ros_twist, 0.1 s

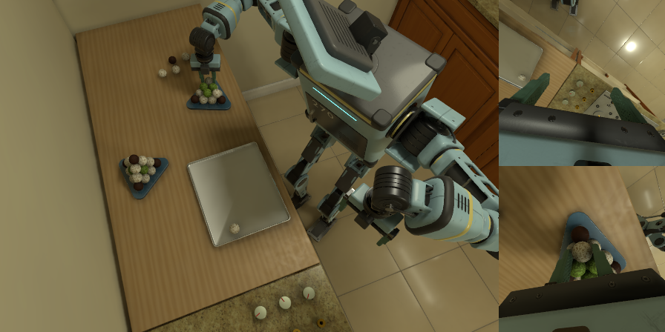R 234 -528 65, 0 0 -100, -71 70 0, 36. L 380 293 325, 0 0 -100, 0 100 0, 110. Base. Camera 772 315 1151, -32 -35 -88, -74 68 -1

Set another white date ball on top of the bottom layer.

right_twist: {linear: {x: 0.000, y: 0.000, z: 0.000}, angular: {x: 0.00, y: 0.00, z: 0.00}}
right_gripper: {position: 0.044}
left_twist: {linear: {x: 0.000, y: 0.000, z: 0.000}, angular: {x: 0.00, y: 0.00, z: 0.00}}
left_gripper: {position: 0.110}
cmd_vel: {linear: {x: 0.000, y: 0.000}, angular: {z: 0.00}}
